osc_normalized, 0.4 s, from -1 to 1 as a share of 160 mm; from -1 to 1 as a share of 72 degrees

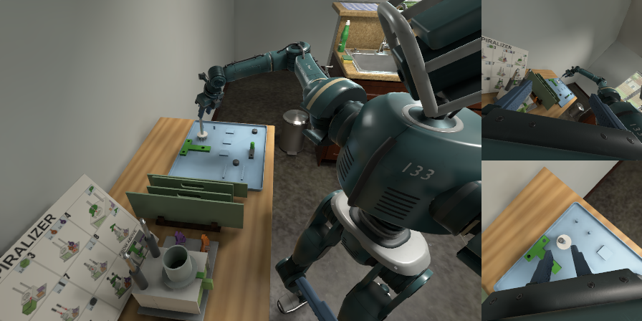R 243 -712 154, 17 -39 -90, -93 -38 -1, 36. L 483 135 423, -7 -99 -10, -91 2 42, 110. Base. Camera 537 190 715, -35 -66 -66, -89 46 1

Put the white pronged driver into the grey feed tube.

[0.043, -0.105, -0.200, -0.005, -0.005, -0.007, 0.35, 0.000, 0.000, 0.000, 0.000, 0.000, 0.000, -1.00, 0.000, 0.000, 0.000]
